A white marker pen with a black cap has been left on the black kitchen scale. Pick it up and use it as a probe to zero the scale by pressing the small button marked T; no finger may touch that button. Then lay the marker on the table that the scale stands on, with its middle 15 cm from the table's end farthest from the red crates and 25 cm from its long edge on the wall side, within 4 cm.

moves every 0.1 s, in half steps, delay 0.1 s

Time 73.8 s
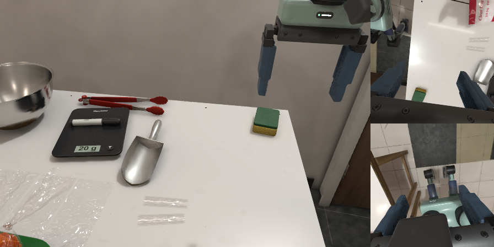C535 R649546399500600500599500486094e686520344 L542549342500600500401500514094e597508295

hold
L487508512497506503500
L468518533491514508495
L444532557485524516500
L425544578479532522490
L412550587478536526500
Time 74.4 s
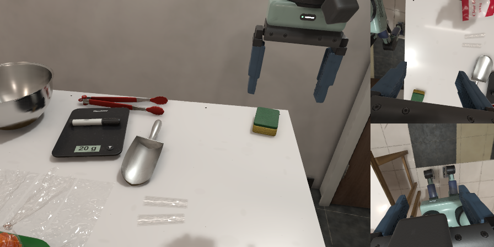C535 R649546399500600500599500486094e686520344 L539551346497600497402497520089e595508298

L404552591476540527492
L403554592476540527500
L402554591475542529491
L400554589475540529500
L399552588475542529491
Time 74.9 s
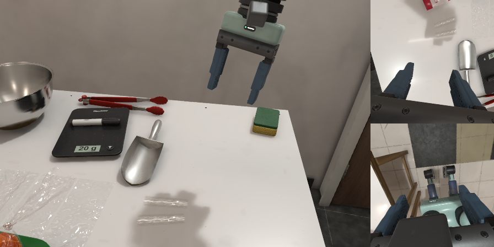C535 R649546399500600500599500486094e686520343 L521561363478596485411487544065e584509315

L399552585475542529500
L398552584475542529493
L398550581475542529500
L396550579475540529495
L396550577475540529500
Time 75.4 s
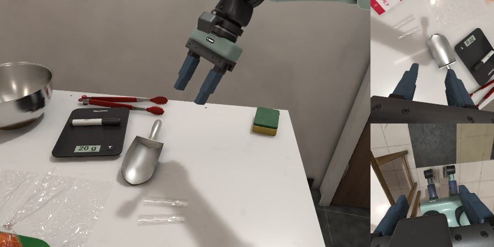C535 R649546399500600500599500486094e686520343 L500572380454586478432482571044e575515333

L395550575475540529500
L395548572475542529500
L397548571476542527500
L397548568475542529500
L394548565475542529497
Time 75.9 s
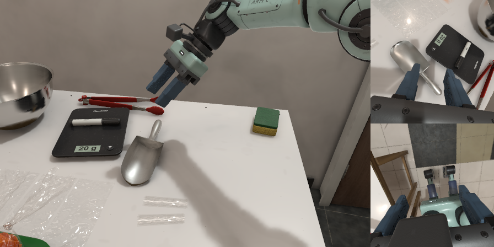C535 R649546399500600500599500486094e686520343 L481581395434572480457485589044e568525349

L394548562475542529500
L394546562475542529500
L400544557476540527500
L410540550478536523500
L432530538484526518500
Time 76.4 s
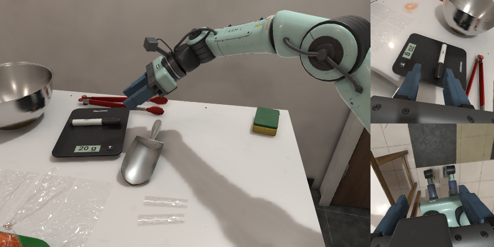C535 R649546399500600500599500486094e686520343 L462590407418556489484495599041e561538360

L458516522490516512500
L478506509495508507500
hold
hold
hold
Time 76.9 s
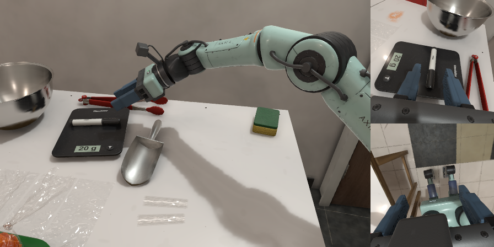C535 R649546399500600500599500486094e686520343 L455593411414550494493500600041e558545364

L496502498
L476508500
L449520501
L423542503
L411560504
L428568501
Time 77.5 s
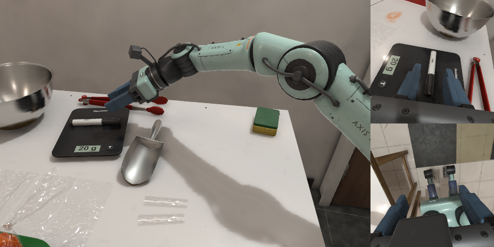C535 R649546399500600500599500486094e686520344 L449596411414550494493500600041e554551365

L452566498
L479552498
L492538500
L499522501
L500514500
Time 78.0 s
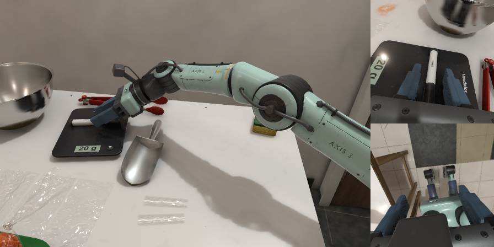C535 R649546399500600500599500486094e686520343 L440607411414550494493500600041e547567366

hold
L500502500500500500460
hold
hold
hold
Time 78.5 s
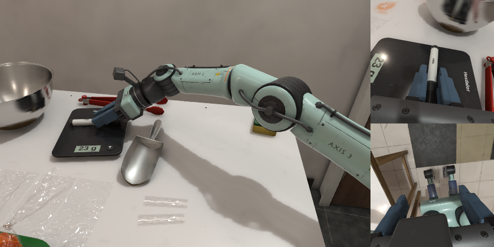C535 R649546399500600500599500486094e686520344 L440609411414550494493500600021e546567366

hold
hold
L504484496503500492500
L510470490506502483500
L521452478510502472500
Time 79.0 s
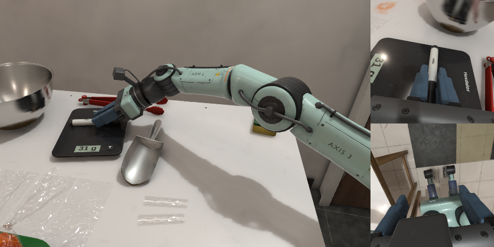C535 R649546399500600500599500486094e686520344 L440608411414550494493500600018e546567366

L535444465511504462500
L551442452513504455500
L565444440515504451500
L575452434515504451500
L581460428515504451500
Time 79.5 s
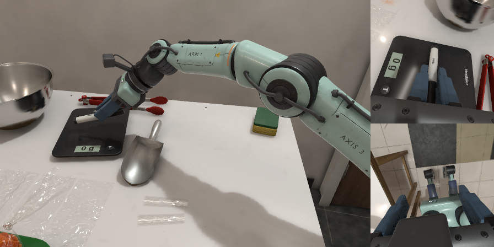C535 R649546399500600500599500486094e686520344 L446599404428569500494494600018e546552357

L579470427515504451500
L575478428513504450500
L564486433513504450500
L552494441515504451500
L533502456514504457500
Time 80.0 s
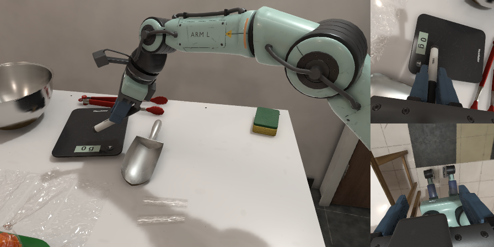C535 R649546399500600500599500486094e686520344 L460593390453588508494487599018e550536344

L520508468513504464500
L508508482508502476500
hold
hold
hold
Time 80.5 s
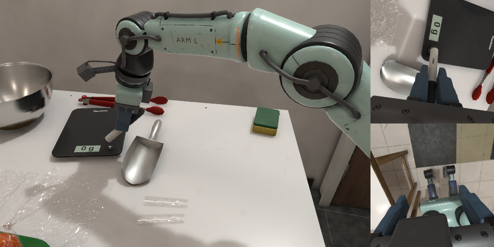C535 R649546399500600500599500486094e686520344 L464594384474595516492482598018e546537339

L500500500
hold
L500502500
L500512500
L500522500
L500528500
L500528500
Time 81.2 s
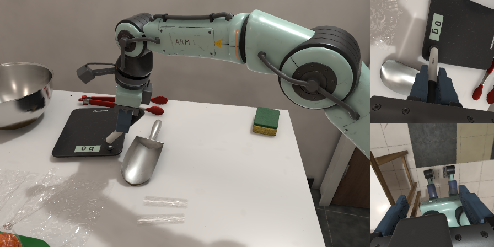C535 R649546399500600500599500486094e686520344 L464595384474595516492482598018e546537339

hold
L500512500
hold
hold
hold
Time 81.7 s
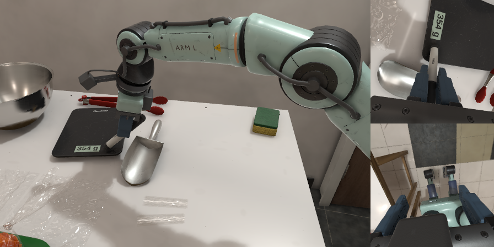C535 R649546399500600500599500486094e686520344 L465598384474595516492481598018e546537339

L499504499499500499500
hold
hold
hold
L499506499
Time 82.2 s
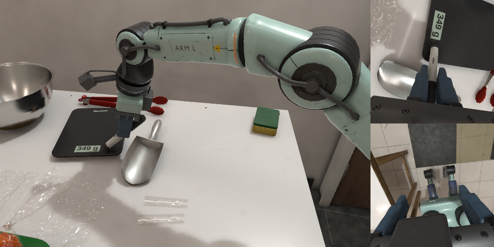C535 R649546399500600500599500486094e686520344 L465598384474595516492481598018e545538339

L499510499
hold
hold
hold
hold
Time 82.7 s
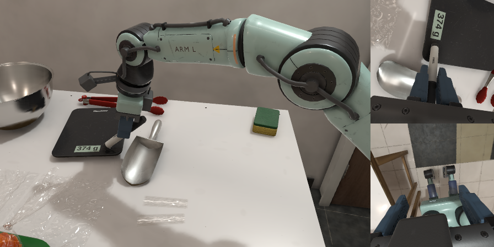C535 R649546399500600500599500486094e686520344 L465599384474595516492481598018e545538339

hold
L499488499
L501474499
L521460499497498508500
L550452501492498518500
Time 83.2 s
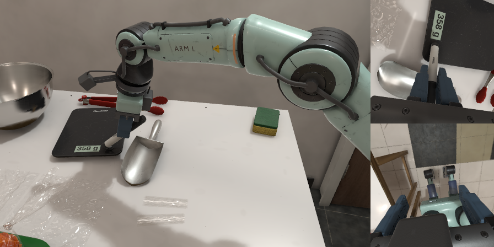C535 R649546399500600500599500486094e686520344 L464598384474595516492482598018e545538339

L583452502490496528500
L610460502487496533500
L626472498487494533500
L635484498487496533500
L639496500489496532500
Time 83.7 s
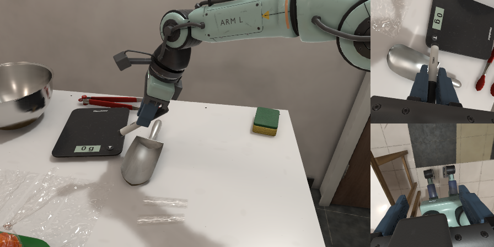C535 R649546399500600500599500486094e686520344 L479590384459591509492486599018e564522338

L639506500489496529500e611450473
L639514500489496529500
L636522500489496529500
L634530501487496531500
L632540501487494531500
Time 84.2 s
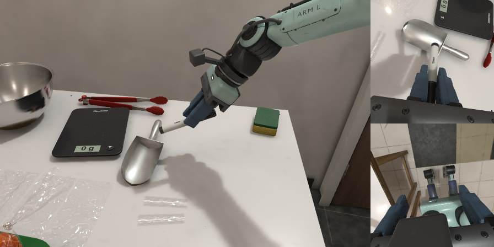C535 R649546399500600500599500486094e686520344 L505590384441581502492492599018e585511333

L627550499487494533500
L619560499487494533500
L600568500489496532500
L581572502492496529500
L556570505496498522500
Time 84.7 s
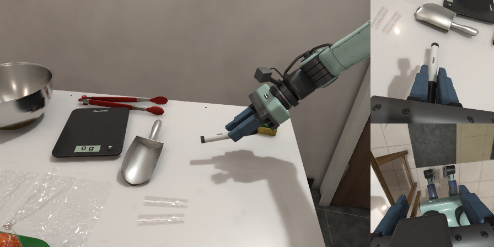C535 R649546399500600500599500486094e686520344 L529600384425566492489500599018e589511335

L538564506
L521552505
L510538502
L504524502
hold
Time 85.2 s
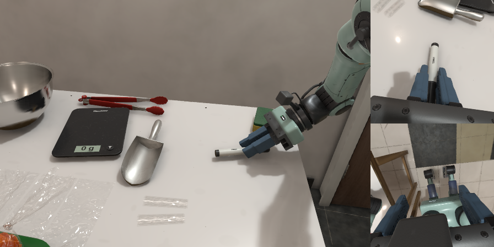C535 R649546399500600500599500486094e686520344 L537612384419558491489500599018e567522343

hold
hold
hold
L499500499500500500524
hold
